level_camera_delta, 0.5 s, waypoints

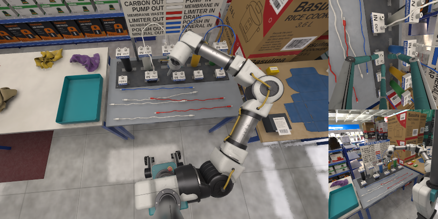R 47 726 570, -6 88 47, 49 -38 78, 31, tips 0 -22 199, 19 11 199, -19 11 200. Base. Camera 1736, 0 93 36, 100 0 0

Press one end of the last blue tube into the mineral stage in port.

R535587442456445478500i500500500m500500500
